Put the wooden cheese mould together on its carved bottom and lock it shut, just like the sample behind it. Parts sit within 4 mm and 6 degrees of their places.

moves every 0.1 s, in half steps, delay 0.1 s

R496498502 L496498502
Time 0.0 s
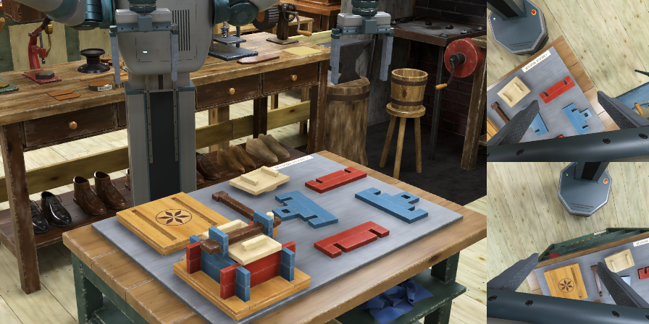C523 R438611643500600500597500525128e353546644 L575616666500600500597500524128e582526748

B504502500
B513507500
B525514500
B536520500
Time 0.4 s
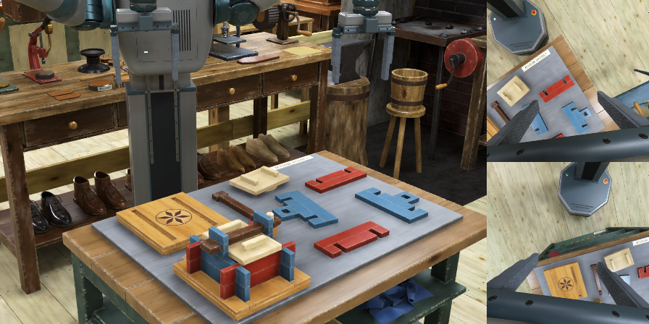C523 R439611641500600500597500525128e354546642 L576615664500600500597500524128e583526747

B544524500
B548525500
B547525500
L496492507 B542522500
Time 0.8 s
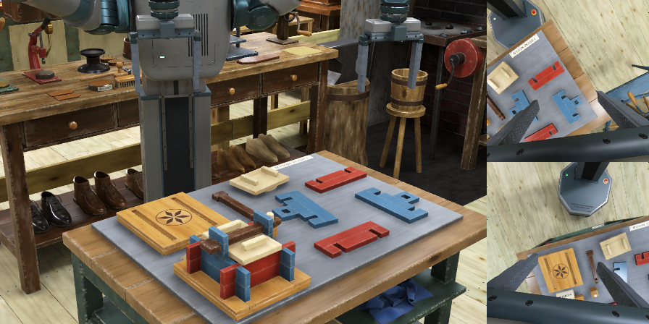C523 R454612624499600500597500525128e367546628 L592617647500600500597500525128e596526732

B533518500
B522512500
hold
hold
